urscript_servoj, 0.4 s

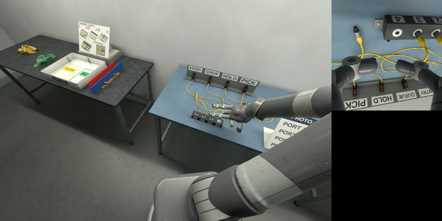R joints 83 33 44 125 -8 10 -110, 501 -308 125, 49 -1 -87, 38 90 20, 26, tips 0 -26 158, 30 124 157, 0 24 160, -30 122 159. Torso joints 829. Base. Camera 16 150 833, 63 -6 -77, -10 -100 0
servoj([1.4486, 0.5781, 0.7606, 2.1771, -0.1441, 0.1815, -1.9237])
rq_move(211)
set_thumb([0.000, -0.026, 0.158])
set_index([0.030, 0.124, 0.157])
set_middle([0.000, 0.024, 0.160])
set_ring([-0.030, 0.122, 0.159])
set_torso([0.829])
set_base([0.000, 0.000, 0.0000])

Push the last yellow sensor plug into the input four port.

servoj([1.0975, 0.6593, 0.4756, 1.8110, -0.3853, 0.7258, -1.6969])
set_index([0.030, 0.125, 0.157])
set_ring([-0.030, 0.126, 0.156])
set_base([0.000, 0.000, 0.0002])
